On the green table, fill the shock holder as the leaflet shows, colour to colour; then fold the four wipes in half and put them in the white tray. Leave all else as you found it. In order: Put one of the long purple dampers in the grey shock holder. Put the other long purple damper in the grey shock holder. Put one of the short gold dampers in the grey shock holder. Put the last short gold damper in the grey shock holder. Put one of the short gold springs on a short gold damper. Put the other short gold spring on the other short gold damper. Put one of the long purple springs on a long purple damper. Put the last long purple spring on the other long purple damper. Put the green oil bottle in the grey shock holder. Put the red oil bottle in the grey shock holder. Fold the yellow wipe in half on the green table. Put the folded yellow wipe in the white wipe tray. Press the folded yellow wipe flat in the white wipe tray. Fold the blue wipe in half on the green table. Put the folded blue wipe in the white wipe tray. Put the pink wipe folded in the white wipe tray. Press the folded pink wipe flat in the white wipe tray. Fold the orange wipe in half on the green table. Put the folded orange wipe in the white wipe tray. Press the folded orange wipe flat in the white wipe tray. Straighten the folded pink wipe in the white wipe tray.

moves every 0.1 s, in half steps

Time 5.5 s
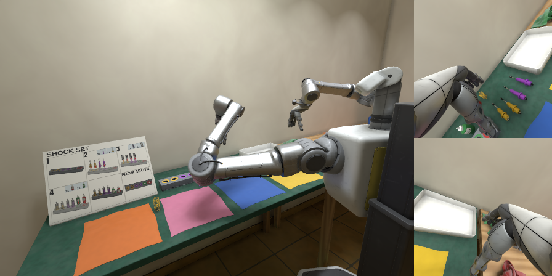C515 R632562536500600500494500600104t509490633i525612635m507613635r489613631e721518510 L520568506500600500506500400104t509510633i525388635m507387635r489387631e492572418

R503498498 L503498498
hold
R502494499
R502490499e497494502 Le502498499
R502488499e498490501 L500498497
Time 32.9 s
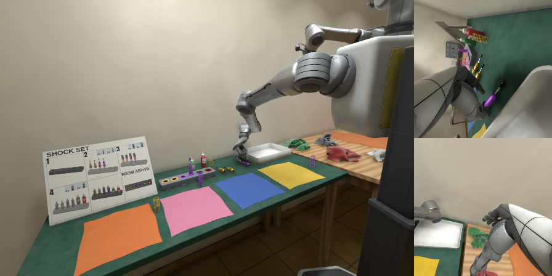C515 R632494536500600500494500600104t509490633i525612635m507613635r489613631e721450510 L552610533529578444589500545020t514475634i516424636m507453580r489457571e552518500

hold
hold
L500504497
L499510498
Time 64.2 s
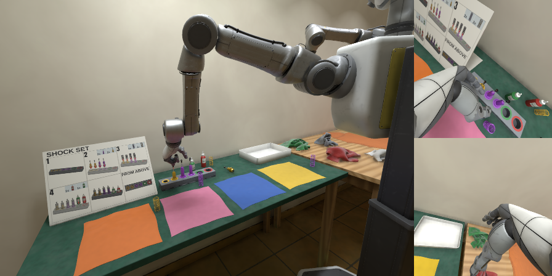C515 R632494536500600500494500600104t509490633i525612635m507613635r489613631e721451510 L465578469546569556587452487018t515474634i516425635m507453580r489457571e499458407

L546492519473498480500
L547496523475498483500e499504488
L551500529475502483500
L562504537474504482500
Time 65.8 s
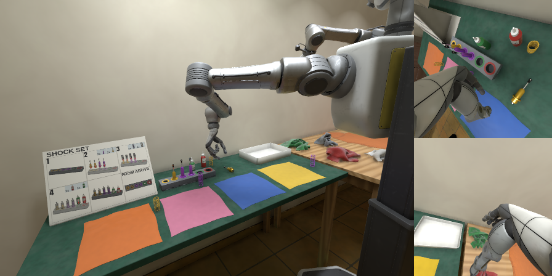C515 R632494536500600500494500600104t509490633i525612635m507613635r489613631e721451510 L516587498559578479580447528018t515474634i516425635m507453580r489457571e494489434

L538518529471508518500
L534520530473506520500
L530522530474502519500
L525526531475500520500
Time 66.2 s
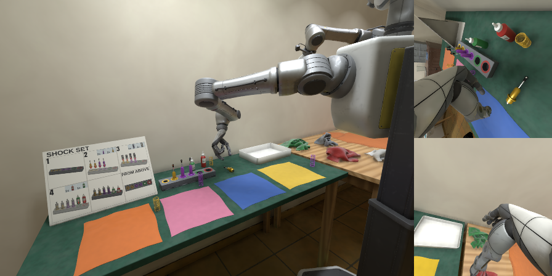C515 R632494536500600500494500600104t509490633i525612635m507613635r489613631e721450510 L522592504546580461587466535018t515474634i516425635m507453580r489457571e500501452

L521526529475500523500e549544588
L520526527476498525500e556532590
L519524526479494525500e559524584
L518522524480492524500e562520581
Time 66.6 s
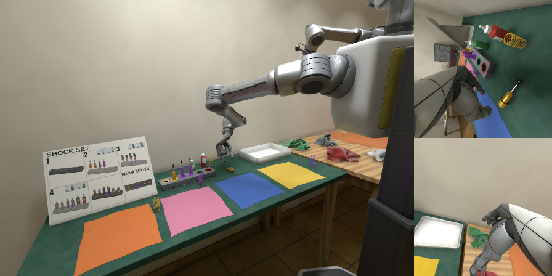C515 R632494536500600500494500600104t509490633i525612635m507613635r489613631e721450510 L525598510533579448590489542018t515474634i516425635m507453580r489457571e511509470

L514524519484492522500e561518574
L508536514491494514500e555518559
L501546509496498505500e547518545
L498544504500500503500e538518532
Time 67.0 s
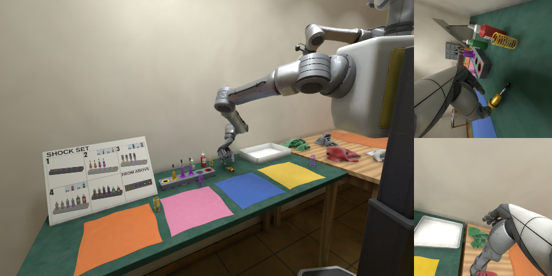C515 R632494536500600500494500600104t509490633i525612635m507613635r489613631e721450510 L526606513529577443589500545018t515474634i516425635m507453580r489457571e522512482

L500530500e525516517
L502512499
hold
hold
L502504499
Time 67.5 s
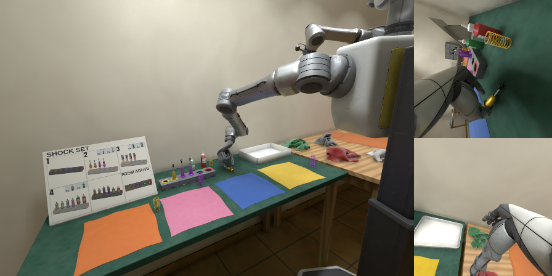C515 R632494536500600500494500600104t509490633i525612635m507613635r489613631e721450510 L526609513528578444589500545018t515474634i516425635m507453580r489457571e525513484

L502512499
L502516499
L503514498
L500510497
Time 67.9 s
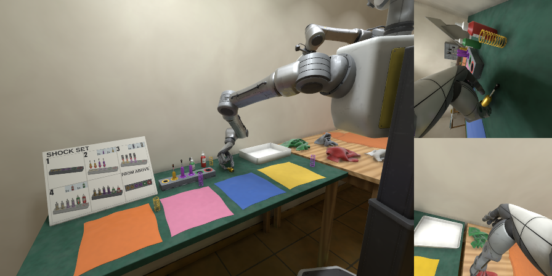C515 R632494536500600500494500600104t509490633i525612635m507613635r489613631e721450510 L526613514528578444589500545018t515474634i516425635m507453580r489457571e527516484

L500506497
L503504498
L503500498
hold
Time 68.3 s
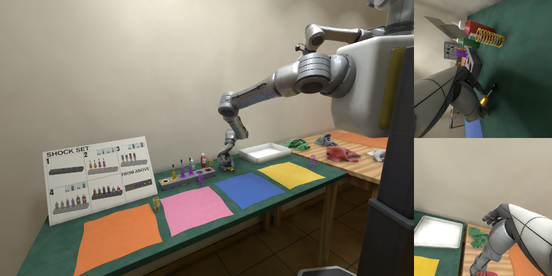C515 R632494536500600500494500600104t509490633i525612635m507613635r489613631e721450510 L526615514528578444589500545018t515474634i516425635m507453580r489457571e527517484

hold
Lt500498500i500503500
Lt500496500i500505500
hold
Lt500497500i500505500
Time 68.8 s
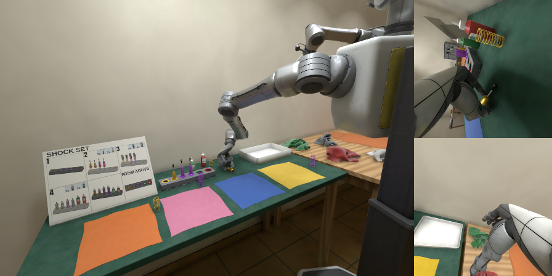C515 R632494536500600500494500600104t509490633i525612635m507613635r489613631e721450510 L526614514528578444589500545013t515470634i516429635m507453580r489457571e527517484

Lt500497500i500505500
Lt500497500i500505500
Lt501497500i501505500
Lt501497500i501505500
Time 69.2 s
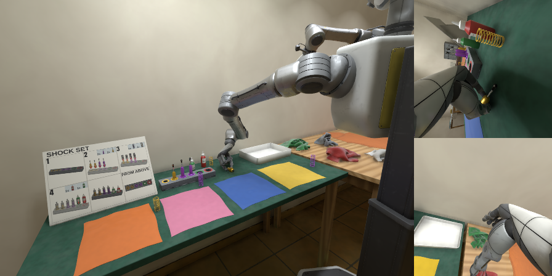C515 R632494536500600500494500600104t509490633i525612635m507613635r489613631e721450510 L526614514528578444589500545007t516467634i517434636m507453580r489457571e527517484

Lt501497500i501505500
Lt499500500i500502499
Lt500492498i501509497m500500499r500500499
Lt501484495i502516494m500500496r500500497
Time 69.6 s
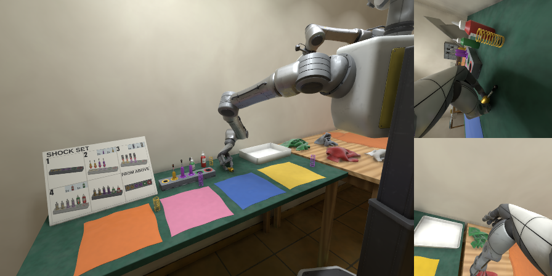C515 R632494536500600500494500600104t509490633i525612635m507613635r489613631e721450510 L526614514528578444589500545005t516467634i517437635m507453579r489457571e527517484

Lt502478492i503520492
Lt502479493r500500497
Lt502479493m500500497r500500497
Lt502479493m500500497r500500497
